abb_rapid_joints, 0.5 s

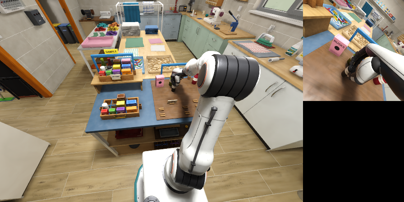R joints 19 18 105 33 28 -64, 693 -137 99, 7 0 -100, 99 8 7, 29, tips 21 39 176, 34 90 178, 9 89 178, -14 57 90, -30 56 82. Torso joints 484. Base. Camera 19 147 686, 64 -7 -76, -11 -99 0
MoveAbsJ [19.4,17.7,104.9,33.4,28.1,-63.6], vmax, fine, tool0;
g_MoveTo 29.0;
Set_thumb [21.2,39.4,176.4];
Set_index [33.6,90.0,178.4];
Set_middle [9.0,89.3,177.8];
Set_ring [-13.7,57.2,90.4];
Set_little [-29.9,56.0,81.8];
Set_torso [483.7];
Set_base [0.0,0.0,0.0];

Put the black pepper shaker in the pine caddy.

MoveAbsJ [13.5,7.0,110.6,20.7,29.1,-46.8], vmax, fine, tool0;
g_MoveTo 12.9;
Set_thumb [22.8,58.3,171.5];
Set_index [31.9,79.6,175.3];
Set_middle [8.2,81.1,174.6];
Set_ring [-14.6,58.1,83.0];
Set_little [-29.6,57.4,75.8];
Set_base [-0.1,0.1,0.0];
